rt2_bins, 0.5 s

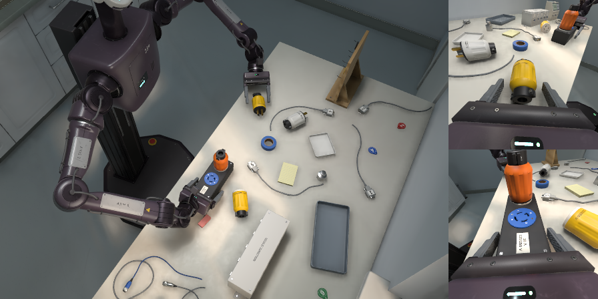R 454 -215 25, 15 88 -46, 99 -17 1, 100. L 496 248 25, 38 -82 -43, -90 -43 1, 82. Base. Camera 744 -806 1363, -19 49 -85, 93 36 0

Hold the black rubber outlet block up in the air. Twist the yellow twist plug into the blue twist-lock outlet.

0 127 128 129 128 128 128 23 128 128 128 129 128 128 65 128 128 128
